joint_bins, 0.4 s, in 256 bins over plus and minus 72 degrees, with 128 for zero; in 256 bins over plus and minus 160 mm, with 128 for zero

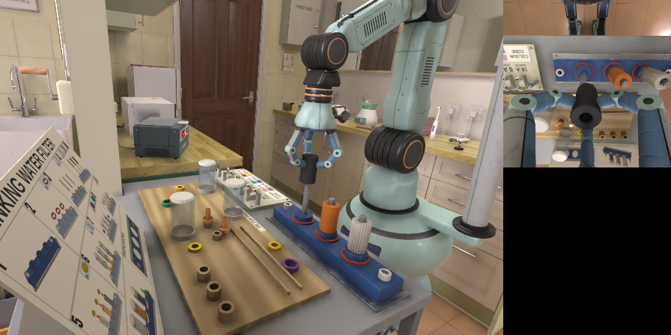R joints 1 -17 128 0 59 -60, 274 -4 186, 0 0 -100, 51 86 0, 32, tips 0 -26 132, 21 11 132, -20 11 132. Torso joints 221. Base. Camera 719 475 382, -49 -82 -31, -87 50 6

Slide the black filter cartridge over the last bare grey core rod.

130 126 131 128 127 126 31 128 128 128 128 128 128 128 128 128 128 128 128 128
